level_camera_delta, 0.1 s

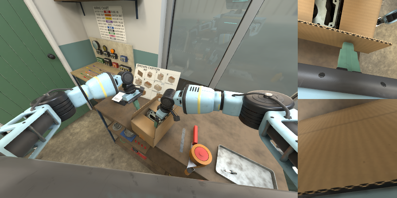R 83 535 377, -8 99 8, -68 1 -74, 110. L -68 474 422, 29 93 -24, -66 1 -76, 0. Base. Head 6 43. Camera 661, 0 68 73, 100 0 0

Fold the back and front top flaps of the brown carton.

R499502499499500501501 L527520476499501500500 B500500500
